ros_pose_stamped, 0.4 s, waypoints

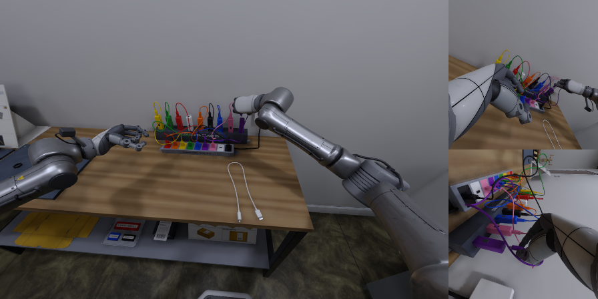R 814 -21 181, 83 2 -56, 0 100 4, 0, tips 17 39 134, 18 61 135, 7 49 68, -11 46 60. L 556 307 199, 21 -91 -34, -97 -23 0, 15, tips 16 -29 122, 18 -73 123, 7 -47 81, -11 -44 71. Base. Head 4 42. Camera 138 8 553, 74 5 -67, 7 -100 0
right_pose: {position: {x: 0.8138, y: -0.0211, z: 0.1814}, orientation: {x: 0.009, y: 0.883, z: 0.015, w: 0.469}}
right_gripper: {position: 0.0000}
right_thumb: {thumb_x: 0.0166, thumb_y: 0.0390, thumb_z: 0.1341}
right_index: {index_x: 0.0176, index_y: 0.0609, index_z: 0.1353}
right_middle: {middle_x: 0.0068, middle_y: 0.0485, middle_z: 0.0677}
right_ring: {ring_x: -0.0107, ring_y: 0.0465, ring_z: 0.0596}
left_pose: {position: {x: 0.5558, y: 0.3073, z: 0.1989}, orientation: {x: 0.643, y: -0.508, z: 0.448, w: 0.357}}
left_gripper: {position: 0.0147}
left_thumb: {thumb_x: 0.0161, thumb_y: -0.0289, thumb_z: 0.1223}
left_index: {index_x: 0.0180, index_y: -0.0727, index_z: 0.1235}
left_middle: {middle_x: 0.0066, middle_y: -0.0470, middle_z: 0.0805}
left_ring: {ring_x: -0.0106, ring_y: -0.0437, ring_z: 0.0711}
base: {forward: 0.0000, left: 0.0000, turn_left: 0.000}
head: {pan: 0.074, tilt: 0.737}

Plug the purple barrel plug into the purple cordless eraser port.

right_pose: {position: {x: 0.8137, y: -0.0207, z: 0.1805}, orientation: {x: 0.007, y: 0.882, z: 0.017, w: 0.471}}
right_thumb: {thumb_x: 0.0177, thumb_y: 0.0500, thumb_z: 0.1311}
right_index: {index_x: 0.0193, index_y: 0.0507, index_z: 0.1322}
right_middle: {middle_x: 0.0067, middle_y: 0.0482, middle_z: 0.0676}
left_pose: {position: {x: 0.5557, y: 0.3063, z: 0.1981}, orientation: {x: 0.643, y: -0.508, z: 0.447, w: 0.357}}
left_gripper: {position: 0.0153}
left_thumb: {thumb_x: 0.0160, thumb_y: -0.0291, thumb_z: 0.1223}
left_middle: {middle_x: 0.0066, middle_y: -0.0470, middle_z: 0.0806}
left_ring: {ring_x: -0.0106, ring_y: -0.0437, ring_z: 0.0712}
base: {forward: 0.0000, left: -0.0002, turn_left: 0.000}
head: {pan: 0.073, tilt: 0.737}
